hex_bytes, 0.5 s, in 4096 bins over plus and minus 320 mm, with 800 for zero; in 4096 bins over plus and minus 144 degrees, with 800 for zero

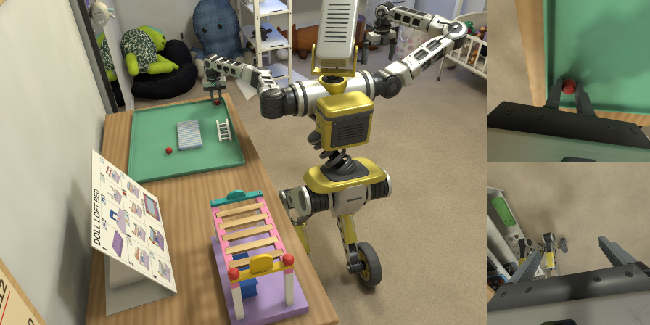R 540 693 1627, 0 100 0, 98 0 22, 110. L -203 890 1716, 0 100 0, -100 0 -7, 25. Base. Camera 913, -5 60 80, 100 8 0

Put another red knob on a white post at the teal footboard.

8008008008008008000008A88236DD7FF7FF7B3FF6800800800
